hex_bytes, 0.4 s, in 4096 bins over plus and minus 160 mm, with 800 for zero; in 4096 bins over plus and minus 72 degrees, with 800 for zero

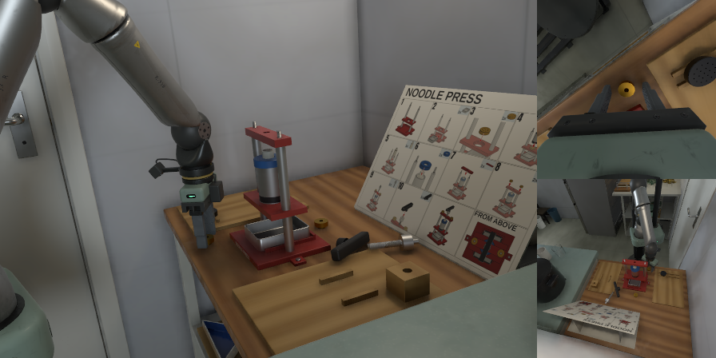R -167 377 878, 0 100 0, 14 0 99, 56. Base. Camera 395, -3 29 96, 100 10 0

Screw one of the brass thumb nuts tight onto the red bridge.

7FC806822800800800DB3800800800
